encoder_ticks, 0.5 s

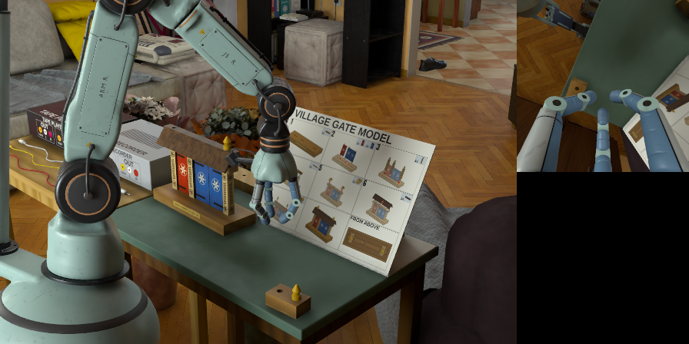R joints 44 2 127 12 45 -40, 242 -231 160, 0 3 -100, 98 -20 0, 24, tips 0 -20 146, 18 10 147, -17 10 147. Torso joints 210. Base. Camera -877 -978 812, 76 53 -38, 57 -82 -1
2544,2075,3490,2180,2561,1595,24,0,-20,146,18,10,147,-17,10,147,210,0,0,2048

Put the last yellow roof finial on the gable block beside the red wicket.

2705,2205,3480,2223,2459,1596,24,0,-20,146,18,11,147,-18,10,146,210,0,0,2048
